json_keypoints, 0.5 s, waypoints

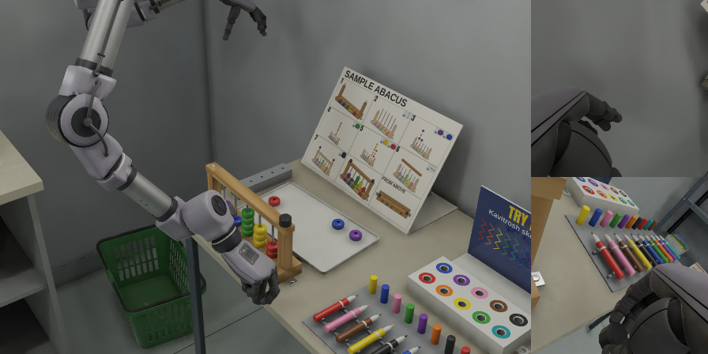R 158 -493 56, -1 0 -100, 71 -70 0, 20, tips 15 30 124, 22 66 125, 5 64 126, -11 41 60, -27 38 55. L 425 338 290, 0 0 -100, -100 0 0, 96, tips 15 12 123, 26 -105 124, 5 -106 125, -16 -106 122, -40 -102 103. Base. Camera -206 -1510 1073, 29 78 -55, 93 -36 0
{"right": {"points": [158.8, -493.0, 176.5, 143.9, -479.4, 56.5, 172.4, -507.6, 56.5], "thumb": [14.9, 29.9, 124.3], "index": [22.1, 65.7, 125.0], "middle": [5.0, 64.3, 125.6], "ring": [-11.5, 40.5, 60.0], "little": [-27.1, 37.7, 55.2]}, "left": {"points": [425.4, 337.7, 410.1, 367.4, 337.6, 290.1, 483.4, 337.6, 290.1], "thumb": [15.0, 12.0, 123.1], "index": [25.9, -105.4, 124.4], "middle": [5.0, -106.2, 125.3], "ring": [-16.1, -106.3, 121.7], "little": [-39.7, -102.0, 103.2]}, "base": [0.0, 0.0, 0.000]}

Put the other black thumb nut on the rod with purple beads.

{"right": {"points": [138.6, -499.4, 178.3, 129.5, -490.1, 58.3, 147.3, -507.8, 58.2], "thumb": [16.0, 43.5, 120.7], "index": [21.2, 59.6, 123.4], "middle": [5.0, 56.5, 123.0], "ring": [-11.5, 41.8, 56.5], "little": [-27.1, 38.7, 52.9]}, "left": {"points": [425.3, 337.5, 410.1, 367.3, 337.5, 290.1, 483.3, 337.5, 290.1]}}
